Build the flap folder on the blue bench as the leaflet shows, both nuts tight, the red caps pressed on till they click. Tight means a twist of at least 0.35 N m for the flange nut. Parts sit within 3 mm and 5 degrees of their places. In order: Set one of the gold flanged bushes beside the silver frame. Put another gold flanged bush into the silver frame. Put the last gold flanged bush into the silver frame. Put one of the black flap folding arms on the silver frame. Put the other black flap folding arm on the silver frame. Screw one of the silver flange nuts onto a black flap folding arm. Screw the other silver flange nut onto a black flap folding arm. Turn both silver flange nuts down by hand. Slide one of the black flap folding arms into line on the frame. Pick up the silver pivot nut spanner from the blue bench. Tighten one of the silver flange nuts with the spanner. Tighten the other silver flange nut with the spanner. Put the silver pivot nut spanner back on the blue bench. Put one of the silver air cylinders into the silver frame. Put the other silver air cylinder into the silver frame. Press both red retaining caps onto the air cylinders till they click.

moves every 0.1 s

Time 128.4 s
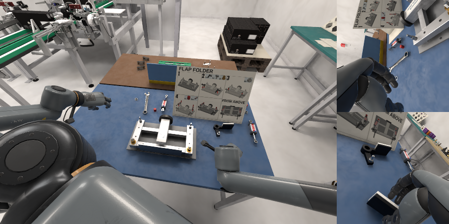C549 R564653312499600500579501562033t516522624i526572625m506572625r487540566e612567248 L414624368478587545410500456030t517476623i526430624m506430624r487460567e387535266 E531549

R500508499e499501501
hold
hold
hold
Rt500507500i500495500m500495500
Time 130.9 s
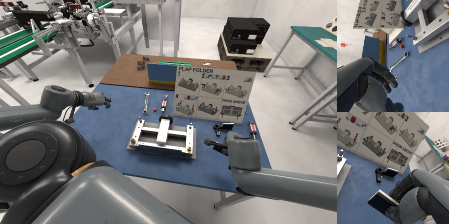C549 R557629312499600500552500586005t516538623i525560625m506560625r487542557e617550243 L414624368478587545410500456030t517476623i526430624m506430624r487460567e387535266 E531549

R483494499500472500500e505488492
R483498499500472500500e504489493
R483499500500473500500e504492494
R484500499500473500500e502493495
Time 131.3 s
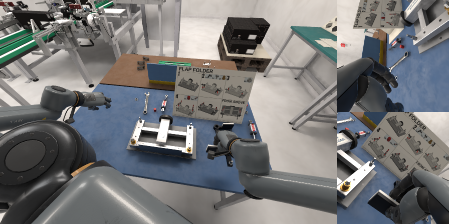C549 R549627311500600500507500600005t516538623i525560625m506560625r487542557e619546240 L414624368478587545410500456030t517476623i526430624m506430624r487460567e387535266 E531549

R484499499500473501500e500490497
R483500499500473501500
R483500499500473500500
R483500500500472500500
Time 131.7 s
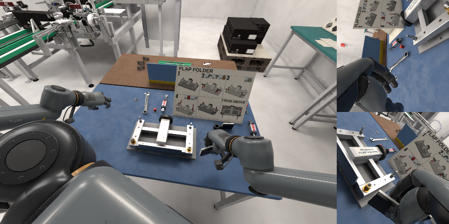C549 R543627311500600501471500596005t516538623i525560625m506560625r487542557e618542240 L414624368477587545410500456030t517476623i526430624m506430624r487460567e387535266 E531549

R483500500499473501500
R483499500499473501500e489478516
R482499499500473500500e484473521
R482499499500472500500
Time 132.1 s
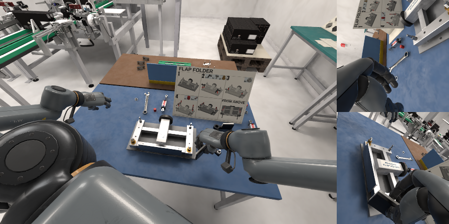C549 R535628310500600500435500576005t516538623i525560625m506560625r487542557e614533246 L414624368477587545410500456030t517476623i526430624m506430624r487460567e387535266 E531549

R482500499500473500500
R482499499500473500500
R482499499500473500500
R484500500500474500500
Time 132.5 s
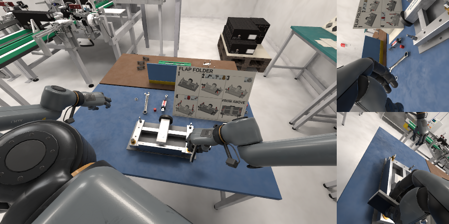C549 R527628310499600500408499539005t516538623i525560625m506560625r487542557e599518259 L414624368477587545410500456030t517476623i526430624m506430624r487460567e387535266 E531549

R485504499500476500500
R488507499499481500500
R492511499499488500500
R496510500500494500500
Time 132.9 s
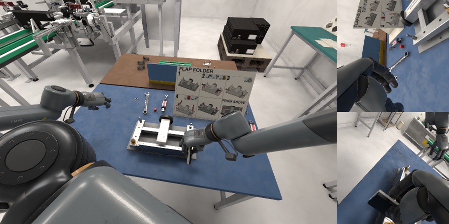C549 R522631309500600499401500515005t516538623i525560625m506560625r487542557e584513268 L414624368478587545410500456030t517476623i526430624m506430624r487460567e387535266 E531549

R499505499t510543472r500501499
hold
R500499499500500500500
hold
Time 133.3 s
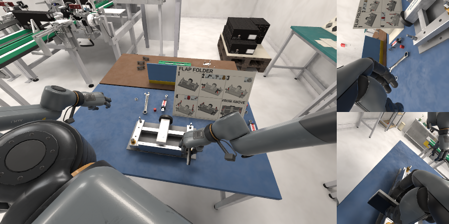C549 R522632309499600499401500514005t516538623i525560625m506560624r486543556e584514269 L414624368477587545410500456030t517476623i526430624m506430624r487460567e387535266 E531549

hold
R502502500501500502500
R505506499501500503500
R505509498501500503500
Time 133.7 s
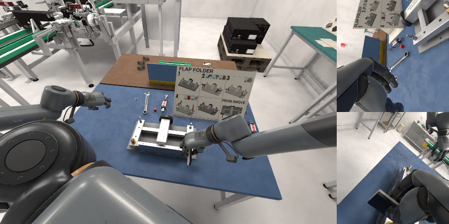C549 R523634309497600500401497514005t516538623i525560625m506560624r486543556e587517268 L414624368478587545410500456030t517476623i526430624m506430624r487460567e387535266 E531549

R503512499
R501511500
R500509500
R499505499
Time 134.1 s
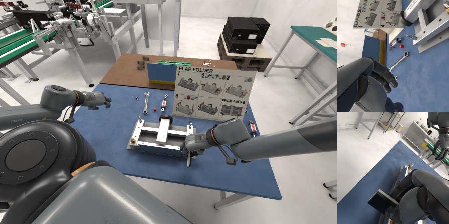C549 R524638309496600501401496514005t516538623i525560625m506560624r486543556e589522269 L414624368478587545410500456030t517476623i526430624m506430624r487460567e387535266 E531549

hold
hold
hold
R500494500
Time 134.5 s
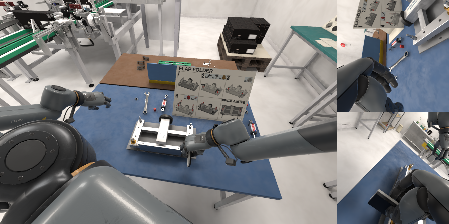C549 R523638309496600501401496514005t516538623i525560625m506560624r486543556e589522269 L414624368477587545410500456030t517476623i526430624m506430624r487460567e387535266 E531549

R500488500
R500486500
R500487500
R500492500
